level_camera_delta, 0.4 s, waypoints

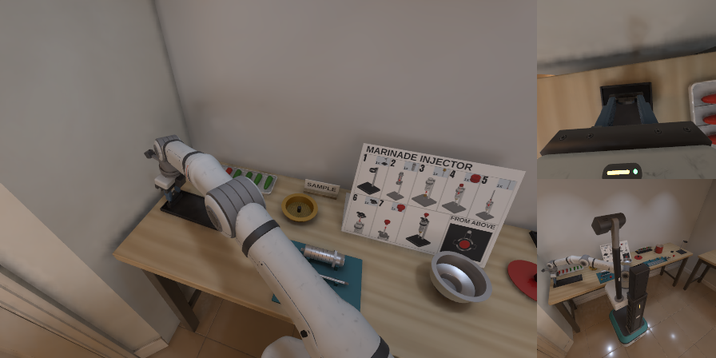R -348 640 611, -23 97 10, 37 0 93, 38. Base. Head 16 43. Camera 693, 0 68 73, 100 0 0

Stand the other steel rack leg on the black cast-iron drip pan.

R523463492501505500500 B500500500
